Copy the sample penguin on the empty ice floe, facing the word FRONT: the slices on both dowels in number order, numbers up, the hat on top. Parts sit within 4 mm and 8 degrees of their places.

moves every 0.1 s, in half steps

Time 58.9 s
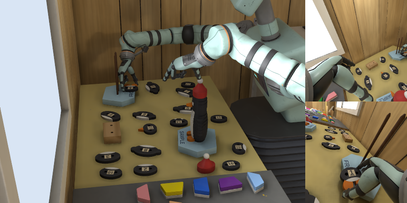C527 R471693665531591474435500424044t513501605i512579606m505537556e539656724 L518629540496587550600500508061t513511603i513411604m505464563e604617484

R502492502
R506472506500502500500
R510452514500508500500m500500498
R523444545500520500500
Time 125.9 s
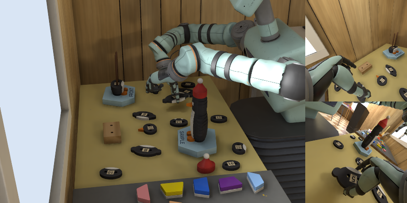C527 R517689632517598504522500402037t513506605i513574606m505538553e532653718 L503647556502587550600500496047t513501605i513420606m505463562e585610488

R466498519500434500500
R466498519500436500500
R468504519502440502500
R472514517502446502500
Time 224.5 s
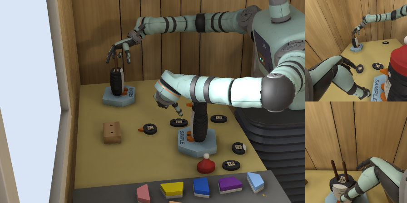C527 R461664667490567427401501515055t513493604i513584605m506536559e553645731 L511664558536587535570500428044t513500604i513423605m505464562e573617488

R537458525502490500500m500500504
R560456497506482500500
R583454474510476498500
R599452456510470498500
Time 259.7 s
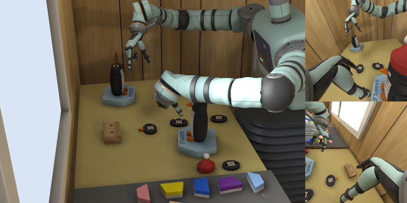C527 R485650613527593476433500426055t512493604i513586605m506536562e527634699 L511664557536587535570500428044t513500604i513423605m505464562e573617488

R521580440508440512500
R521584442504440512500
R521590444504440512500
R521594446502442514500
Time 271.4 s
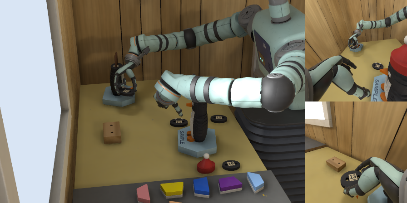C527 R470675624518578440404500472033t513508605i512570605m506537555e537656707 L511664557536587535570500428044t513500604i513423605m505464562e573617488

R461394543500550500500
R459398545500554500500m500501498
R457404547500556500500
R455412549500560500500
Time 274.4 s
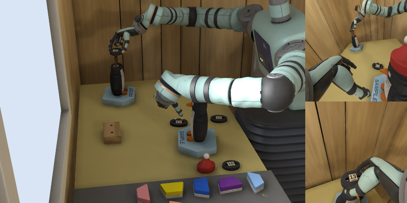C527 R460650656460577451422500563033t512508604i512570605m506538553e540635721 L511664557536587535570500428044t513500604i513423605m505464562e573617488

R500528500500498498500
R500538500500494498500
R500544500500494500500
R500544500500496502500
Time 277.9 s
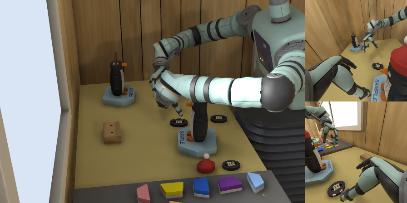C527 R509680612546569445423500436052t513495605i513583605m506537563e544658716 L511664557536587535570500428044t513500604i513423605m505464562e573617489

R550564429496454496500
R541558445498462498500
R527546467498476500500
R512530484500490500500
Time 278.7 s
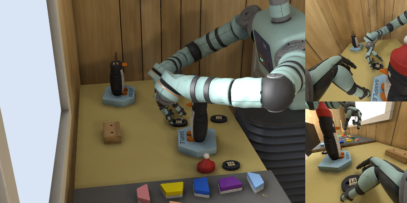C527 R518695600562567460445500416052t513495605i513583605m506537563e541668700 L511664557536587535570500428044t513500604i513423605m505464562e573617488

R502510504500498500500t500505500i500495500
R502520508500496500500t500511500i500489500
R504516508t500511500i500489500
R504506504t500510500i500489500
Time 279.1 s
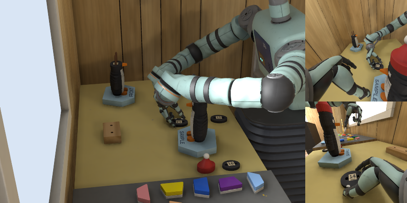C527 R519699601563567461447500415036t513506605i513572606m506537563e542670700 L511664557536587535570500428044t513500604i513423605m505464562e573617488

R502500502t500501500i500498500
Rt500505500i500495500m500500498
Rt500510499i501491499m500500497
R502498500i501490499
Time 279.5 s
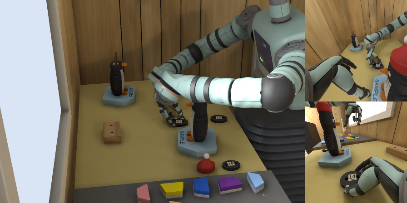C527 R519699601563567461447500415032t513508605i513569605m506537560e542670700 L511664557536587535570500428044t513500604i513423605m505464562e573617489

Rt501511499i501489499m500500497
Rt500512499i500488499m500500497
hold
R502494502t500512499m500500497
R500474504
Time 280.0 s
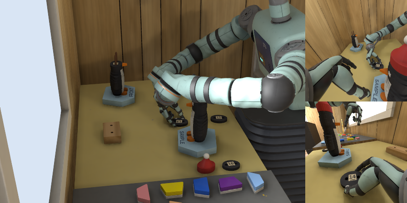C527 R519698601563567461447500415031t513508604i512568605m506537556e542670700 L511664557536587535570500428044t513500604i513423605m505464562e573617489

R494450508500504500500
R476430519500516500500m500500498
R457416533500526500500
R443414547498536500500
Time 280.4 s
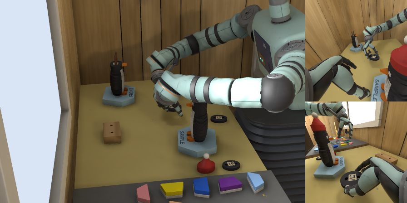C527 R511683606557567452435500424031t513509604i512568605m506537554e540662706 L511664557536587535570500428044t513500604i513423605m505464562e573617488

R433422555498544500500m500501498
R427428558500546500500
R425430560500548500500
R423434560500550500500
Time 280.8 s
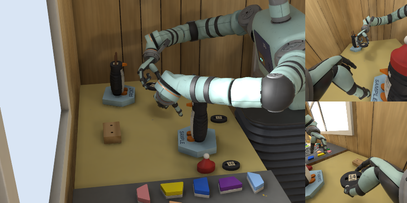C527 R494668618536567435412500452032t513509604i512568605m506538552e541650717 L511664557536587535570500428044t513500604i513423605m505464562e573617488

R423438560500550500500
R423440560500552500500
R421442560500554500500
R419446560500554502500
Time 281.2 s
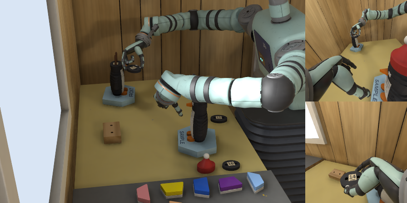C527 R476655632509567426401501489032t513509604i512568605m506538552e543639723 L511664558536587535570500428044t513500604i513423605m505464562e573617488

R417450562500554502500
R415454562500556500500
R417458562502556500500
R427466558502552502500
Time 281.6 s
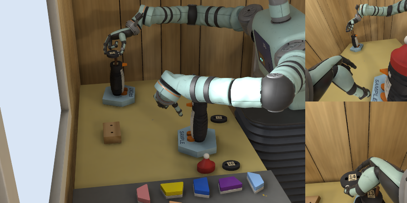C527 R456646646479567429404501529032t513509604i512568605m506538552e541633722 L511664558536587535570500428044t513500604i513423605m505464562e573617489

R439474551502544502500
R463488537502532502500
R487500524502520500500
R500502512500510500500
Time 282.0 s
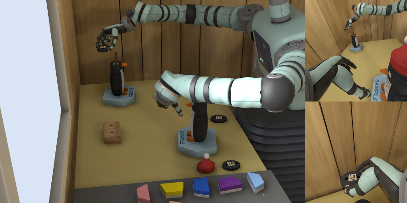C527 R449644653464567435413500549032t513509604i512568605m506538552e539632720 L511664557536587535570500428044t513500604i513423605m505464562e573617488

hold
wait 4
R504498500
hold
R502498500
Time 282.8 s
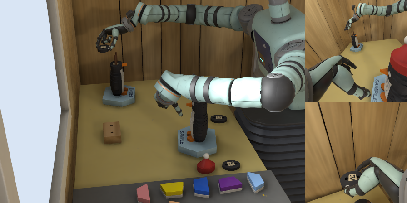C527 R449644653464567435413500549032t513509604i512568605m506538552e539632720 L511664558536587535570500428044t513500604i513423605m505464562e573617488

hold
Rt499512499i502488499
hold
hold
hold
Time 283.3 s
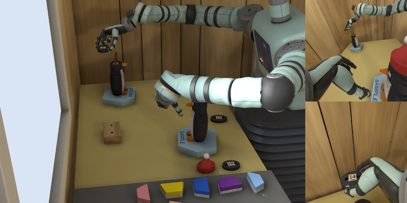C527 R449644653464567435413500549032t512509604i513568605m506538552e539632720 L511664558536587535570500428044t513500604i513423605m505464562e573617488

hold
hold
R518500506
R534504511
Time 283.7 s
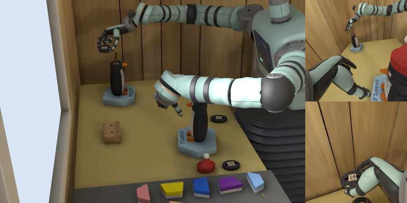C527 R451645654464567435413500549032t511509604i513568605m506538552e540632721 L511664557536587535570500428044t513500604i513423605m505464562e573617488

R544506515
R548508517t502512499
R538510515
R522512508
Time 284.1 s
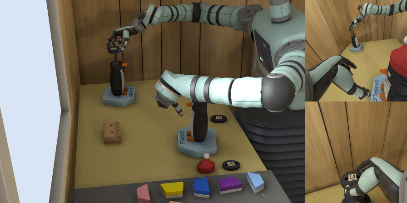C527 R460647657463567435413500549032t512509604i513568605m506538552e546632728 L511664558536587535570500428044t513500604i513423605m505464562e573617488

R510514502
R504516500
R502522500
R502530500500498498500
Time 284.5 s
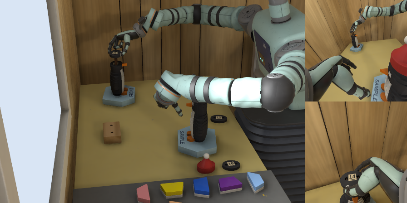C527 R460652657464567435413500549032t513509604i513568605m506538552e547634728 L511664557536587535570500428044t513500604i513423605m505464562e573617489

R500536500500496500500
R500536498
R502526500500498500500
R502516500
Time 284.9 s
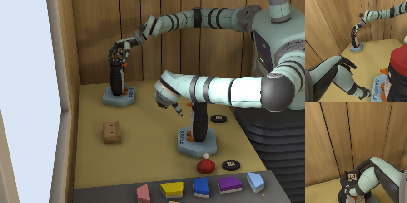C527 R460660657465567434412501547032t513509604i513568605m506538552e547638728 L511664558536587535570500428044t513500604i513423605m505464562e573617489

R502508500
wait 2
Rt501509499i500491499
Rt500503500i500497500
Rt500499500i500501500
Ri500501500
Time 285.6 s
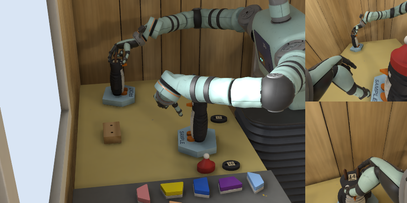C527 R460661657465567434412501547033t513507604i513569605m506538552e548639728 L511664558536587535570500428044t513500604i513423605m505464562e573617489

R504494504t500498500i500502500
R506490508t500498500i500502500
R514478522t500495500i500506500m500500502
R523466539t500492500i500509500m500499505
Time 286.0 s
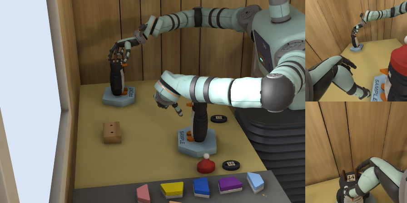C527 R461659659465567434412501547038t513505604i513573605m506538553e549637730 L511664557536587535570500428044t513500604i513423605m505464562e573617489

R529460547m500498506
R535462543502496500500m500499506
R548476519506482498500m500500505
R562498489510468496500
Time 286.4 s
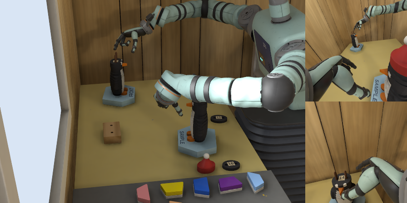C527 R469652667469568434409500542047t513498604i513580605m506536560e558629737 L511664558536587535570500428044t513500604i513423605m505464562e573617488

R577518462514454494500
R589530442518442494500
R594536432520436496500m500500501
R596538430520436498500
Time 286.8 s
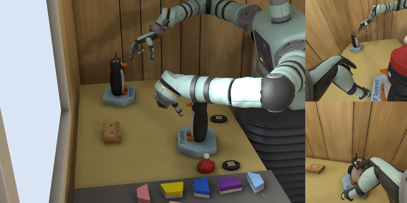C527 R488658655498577437400500504048t513498604i513580605m506536562e561626739 L511664558536587535570500428044t513500604i513423605m505464562e573617489

R596538428520436500500
R596538426520434504500
R596538426520434506500
R596540428518436508500
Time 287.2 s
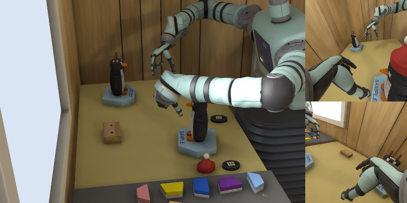C527 R509668640521586455410500457048t513498604i513580605m506536562e556631736 L511664558536587535570500428044t513500604i513423605m505464562e573617489

R598538426516436510500
R598538426516436512500
R600540426514436516500
R600540426512436516500
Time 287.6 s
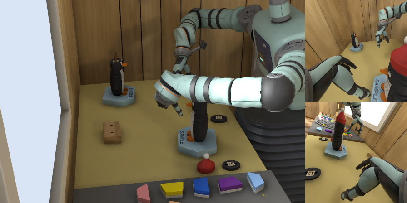C527 R530677624529593478440500420048t513498604i513580605m506536562e545640725 L511664558536587535570500428044t513500604i513423605m505464562e573617489

R600538428510436516500
R600540430508438518500
R591544438504446518500
R577546448502454514500
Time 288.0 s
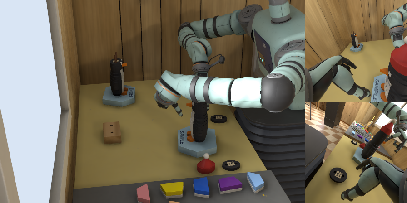C527 R550687609521598496481500402048t513498604i513580605m506536562e535651707 L511664557536587535570500428044t513500604i513423605m505464562e573617489

R549540467500470508500
R524530487500486504500
R510516498
hold
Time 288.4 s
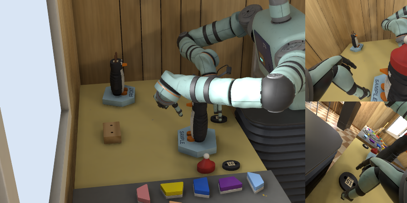C527 R557695605518598500496500400048t513498604i513580605m506536562e534657700 L511664557536587535570500428044t513500604i513423605m505464562e573617489

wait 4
R500496502
hold
hold
hold
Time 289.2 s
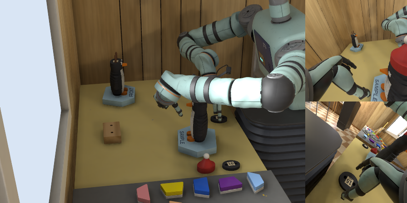C527 R556695605518598499496500400048t513498604i513580605m506536562e534657700 L511664557536587535570500428044t513500604i513423605m505464562e573617489

R502512504t500506500i500495500
R502524506t500512500i500489500
R502518504t500512500i500489500
R502508502t500511500i500489500
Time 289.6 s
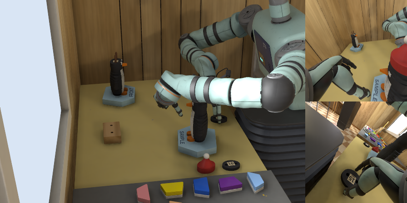C527 R556698605518598499496500400033t513507605i513571606m506536562e536660701 L511664557536587535570500428044t513500604i513423605m505464562e573617489

Rt500502500i500498500
Rt500505500i500494500m500500498
Rt500509499i501490499m500500497
hold
Rt501512498i501488498m500500497
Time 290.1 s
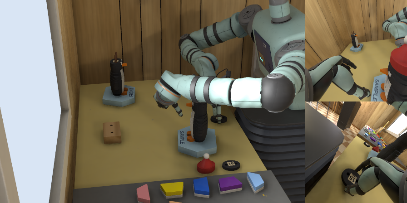C527 R556699605518598499496500400028t513511604i513567606m506536560e536660701 L511664557536587535570500428044t513500604i513423605m505464562e573617489

Rm500500497
hold
R502494502m500500497
R500474502500498502500
R496454504500496502500
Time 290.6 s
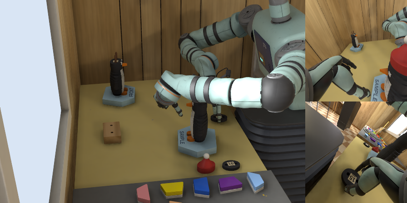C527 R556697605517598499496500400028t513511604i513566605m506537556e535658701 L511664557536587535570500428044t513500604i513423605m505464562e573617489

R480446510500486500500m500500498
R464446517500476498500
R449464523500470498500
R441484527500464500500t500512499m500501499
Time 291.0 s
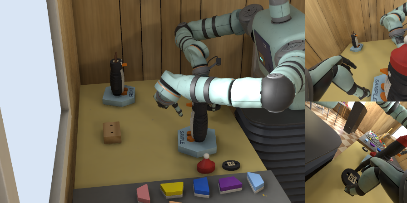C527 R549687609517598502512500401028t513511604i513566605m506537554e532647703 L511664557536587535570500428044t513500604i513423605m505464562e573617489

R435494529500460500500e498492504
R427496530500456500500
R419498536500448500500
R411496540500442500500
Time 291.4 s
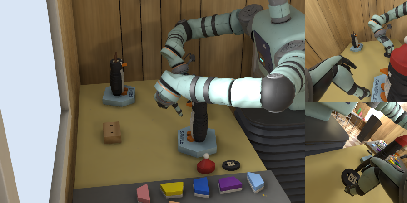C527 R532687616516598508545500411028t513511604i513566605m506537553e531645703 L511664557536587535570500428044t513500604i513423605m505464562e573617488

R407496540500440500500
R409502540500442502500
R421516536502450502500
R439532529502460502500
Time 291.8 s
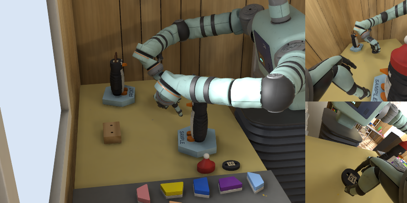C527 R513688625512598512577498436028t513511604i513566605m506537553e526642693 L511664557536587535570500428044t513500604i513423605m505464562e573617488

R464544517502476504500
R486548510504488504500
R496536506
R500522502
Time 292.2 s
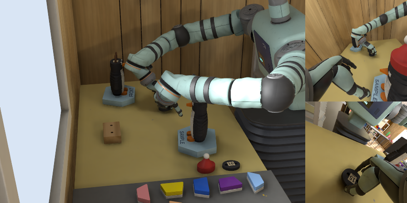C527 R507697627510598514584499446028t513511604i513566605m506537553e526646687 L511664557536587535570500428044t513500604i513423605m505464562e573617488

hold
R504502502
hold
R502498502
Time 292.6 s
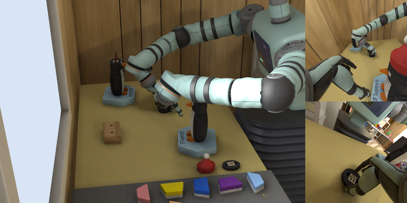C527 R507699627509598515584500446028t513511604i513566605m506537553e526647687 L511664557536587535570500428044t513500604i513423605m505464562e573617488

Rt501509499i501492499
Rt500503500i500497500
Rt500499500i500501500
Rt500499500i500501500
Rt500498500i500502500
R502494502t500498500i500502500
R502486502t500494500i500505500m500500501
R502466502t500490500i500510500m500499505
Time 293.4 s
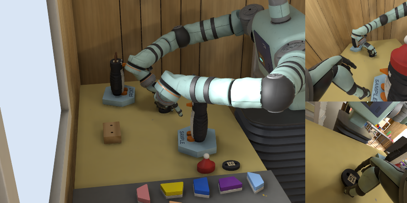C527 R507698627509598515584500446034t513507604i513571605m506537553e526646687 L511664557536587535570500428044t513500604i513423605m505464562e573617488

R502450502500502500500t500489500i500511500m500499506
R502452500502514498500i500508500m500499506
R502464500504526496500m500500504
R500476502504540494500m500500503
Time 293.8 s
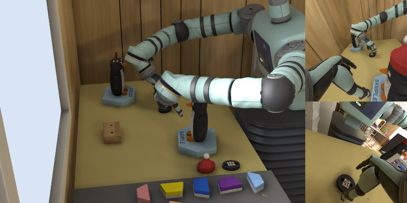C527 R507689627512598516578500438050t513496604i513582605m506536560e525641690 L511664557536587535570500428044t513500604i513423605m505464562e573617488

R500486504506554492500
R500494504506560490500
R500498504506562490500
R498500504504564490500
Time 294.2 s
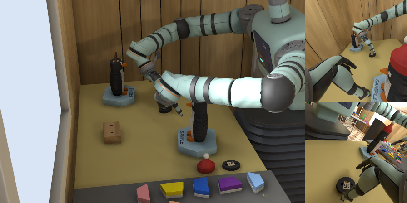C527 R507687627525596513544500410050t513496604i513582605m506536562e528641699 L511664557536587535570500428044t513500604i513423605m505464562e573617488

R498500504502562488500
R500500506502562488500
R502500506500564488500
R502500506498562488500
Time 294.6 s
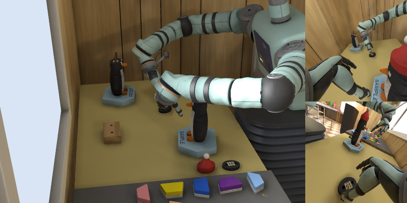C527 R507688628537593499498500400050t513496604i513582605m506536562e533641709 L511664557536587535570500428044t513500604i513423605m505464562e573617488

R502500506498562488500e525492545
R502500506496562488500
R502500504494562490500
R502502504492562490500
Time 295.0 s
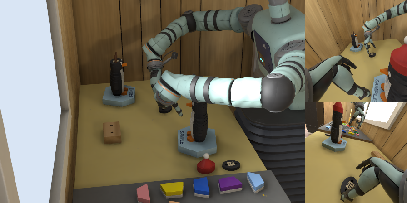C527 R507688628540589479452501412050t513496604i513582605m506536562e539639719 L511664557536587535570500428044t513500604i513423605m505464562e573617488

R504500506492560492500
R504500506494552494500
R504500504494544494500
R504500502494540496500
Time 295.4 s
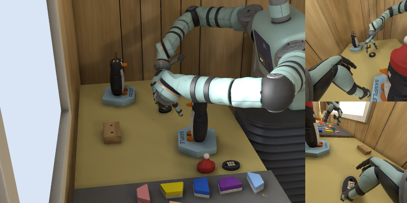C527 R507689628532586460422500438050t513496604i513582605m506536562e544635725 L511664558536587535570500428044t513500604i513423605m505464562e573617488

R504498502494536496500
R504498502494536496500
R504500502492538498500
R504502502492542498500
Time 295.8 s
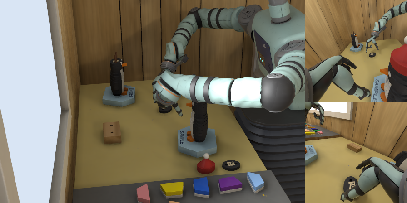C527 R507689628521583448407500462050t513496604i513582605m506536562e547640728 L511664557536587535570500428044t513500604i513423605m505464562e573617489

R506506504492546498500
R506510502490548500500
R504516500490546500500
R504520500494532500500
